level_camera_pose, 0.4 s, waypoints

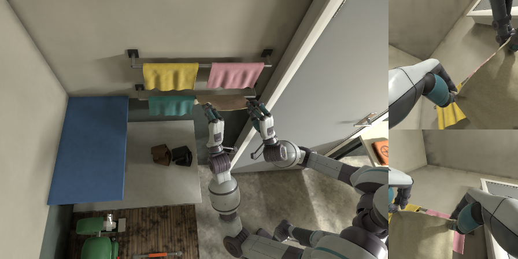R 322 846 605, -51 -1 86, 1 -100 0, 0, tips 20 47 154, 27 65 155, 6 62 153. L 129 850 585, -36 0 93, 0 100 0, 0, tips 16 -45 153, 26 -63 155, 5 -61 155. Base. Camera 2227, 7 87 48, 100 -8 0
R580711401449499586501400500000t500500500i500500500m500500500 L532712396464500593500600500000t500500500i500500500m500500500 B500500500

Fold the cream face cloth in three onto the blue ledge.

R578699398448510585495401509001t506530487i502477490m501494497 L530700393465511593504599489000t508472489i502519492m502510495
